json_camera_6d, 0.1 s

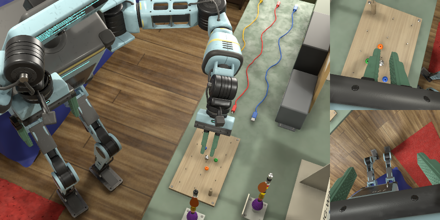R -252 34 887, 1 59 81, -75 53 -38, 110. L 132 126 1232, -18 93 33, -95 -25 19, 18. Base. Camera 1142, -1 -59 -81
{"right": {"position": [-0.252, 0.034, 0.887], "rotation": [0.656, 0.606, -0.449, -0.755, 0.532, -0.385], "gripper": 0.110}, "left": {"position": [0.132, 0.126, 1.232], "rotation": [-0.262, 0.283, -0.923, -0.949, -0.251, 0.192], "gripper": 0.018}, "base": [0.000, 0.000, 0.000]}

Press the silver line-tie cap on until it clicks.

{"right": {"position": [-0.252, 0.034, 0.887], "rotation": [0.656, 0.606, -0.449, -0.755, 0.531, -0.385], "gripper": 0.110}, "left": {"position": [0.136, 0.131, 1.250], "rotation": [-0.288, 0.276, -0.917, -0.937, -0.278, 0.211], "gripper": 0.018}, "base": [0.000, 0.000, 0.000]}
